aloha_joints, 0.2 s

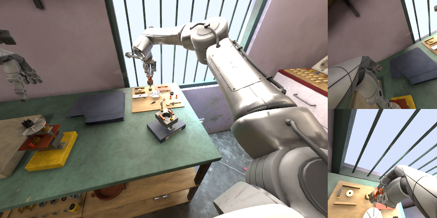R joints 101 45 -108 49 -94 64 -111, 842 -300 128, 2 -2 -100, 76 -65 2, 14, tips 16 36 134, 25 66 135, 7 67 136, -11 44 63. L joints 77 58 -44 115 67 -99 66, 659 190 275, 0 0 -100, -100 0 0, 104, tips 9 10 133, 25 -112 135, 6 -113 135, -11 -113 131. Torso joints 628. Base. Head -27 41. Camera 133 -39 495, 67 -35 -65, -46 -89 0
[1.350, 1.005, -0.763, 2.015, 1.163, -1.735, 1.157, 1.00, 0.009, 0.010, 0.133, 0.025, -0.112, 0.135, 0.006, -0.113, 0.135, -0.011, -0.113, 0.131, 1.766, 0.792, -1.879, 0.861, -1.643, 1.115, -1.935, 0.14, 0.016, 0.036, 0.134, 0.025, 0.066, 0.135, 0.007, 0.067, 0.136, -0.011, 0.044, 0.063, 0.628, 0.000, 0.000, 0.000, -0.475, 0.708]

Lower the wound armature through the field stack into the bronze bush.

[1.350, 1.005, -0.763, 2.016, 1.162, -1.735, 1.158, 1.00, 0.009, 0.010, 0.133, 0.025, -0.112, 0.135, 0.006, -0.113, 0.135, -0.011, -0.113, 0.131, 1.846, 0.895, -1.902, 1.106, -1.678, 1.162, -1.802, 0.00, 0.017, 0.054, 0.128, 0.024, 0.058, 0.133, 0.007, 0.057, 0.131, -0.011, 0.045, 0.061, 0.628, 0.000, 0.000, 0.000, -0.475, 0.708]
